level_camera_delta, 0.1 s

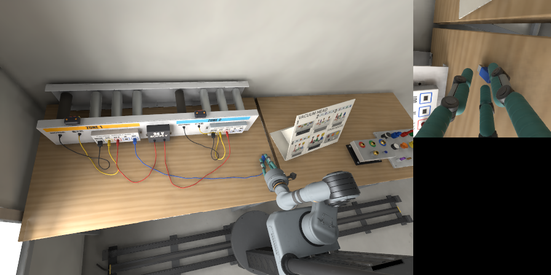R 496 977 395, 2 54 84, 86 42 -29, 29. Base. Camera 1004, 15 88 45, 99 -16 0

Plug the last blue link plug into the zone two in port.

R501504500500500500500 B500500500
